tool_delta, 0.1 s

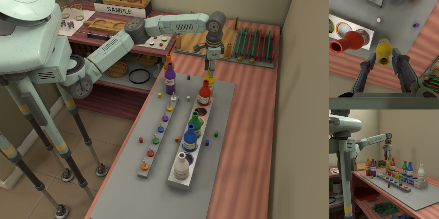R 186 796 958, 0 100 0, -3 0 100, 42. Base. Camera 981, -3 74 67, 100 4 0

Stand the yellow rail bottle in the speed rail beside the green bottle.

R500500500500500500460 B500500500
